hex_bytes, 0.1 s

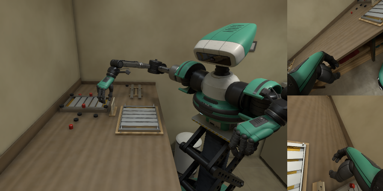R -205 436 981, -3 100 0, -56 -1 -83, 33, tips 15 23 124, 24 71 125, 6 72 126, -10 40 66, -21 39 60. L 322 378 471, 1 100 0, 100 -1 5, 16, tips 15 -31 125, 23 -61 126, 7 -62 126, -10 -40 66, -21 -39 59. Base. Camera 573, 1 38 93, 100 -3 0

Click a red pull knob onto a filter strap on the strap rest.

79593780880B81596CA64800800800800800800800800800800800800800800800800800800800800800D63800800800800800800800800800800800800800800800800800800
